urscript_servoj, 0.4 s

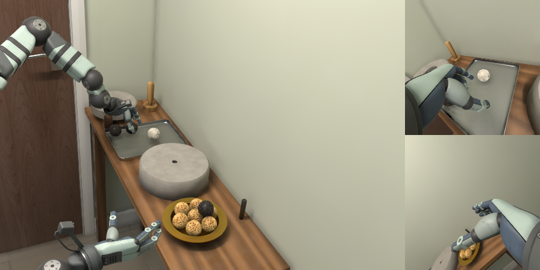R joints 141 59 -4 120 -53 6 3, 515 -217 291, 31 95 5, 95 -31 -3, 81, tips 13 -10 103, 18 89 104, 3 90 105, -11 90 102. L joints 141 58 6 107 37 32 29, 507 494 101, 49 -12 -86, -25 -97 0, 41, tips 13 -3 104, 13 -76 105, 5 -36 62, -8 -34 55. Torso joints 676. Base. Camera 520 -959 974, 14 84 -52, 99 -10 9
servoj([2.4581, 1.0252, -0.0762, 2.1028, -0.9327, 0.1080, 0.0515]) # right
rq_move(0) # right
set_thumb([0.013, -0.010, 0.103]) # right
set_index([0.018, 0.089, 0.104]) # right
set_middle([0.003, 0.090, 0.105]) # right
set_ring([-0.011, 0.090, 0.102]) # right
servoj([2.4660, 1.0198, 0.1068, 1.8659, 0.6420, 0.5598, 0.5015]) # left
rq_move(126) # left
set_thumb([0.013, -0.003, 0.104]) # left
set_index([0.013, -0.076, 0.105]) # left
set_middle([0.005, -0.036, 0.062]) # left
set_ring([-0.008, -0.034, 0.055]) # left
set_torso([0.676])
set_base([0.000, 0.000, 0.0000])

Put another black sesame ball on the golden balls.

servoj([2.4576, 1.0245, -0.0753, 2.1016, -0.9320, 0.1087, 0.0533]) # right
servoj([2.6328, 1.1829, -0.1437, 1.7274, 0.4890, 0.4971, 0.2696]) # left
rq_move(125) # left
set_thumb([0.013, -0.002, 0.104]) # left
set_base([0.000, 0.000, -0.0002])
